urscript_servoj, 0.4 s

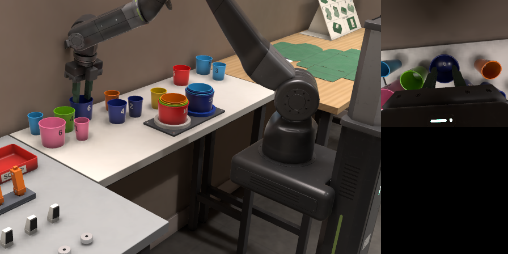R joints -29 52 65 -5 55 32, 661 244 875, 16 0 -99, 0 -100 0, 35. Torso joints 414. Base. Camera -489 1200 1478, 54 -72 -42, -78 -62 6
servoj([-0.5125, 0.9116, 1.1265, -0.0956, 0.9685, 0.5573])
rq_move(174)
set_torso([0.414])
set_base([0.000, 0.000, 0.0000])

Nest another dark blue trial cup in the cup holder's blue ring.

servoj([-0.5128, 0.9332, 1.1398, -0.0984, 0.9324, 0.5620])
set_base([0.000, 0.000, -0.0006])
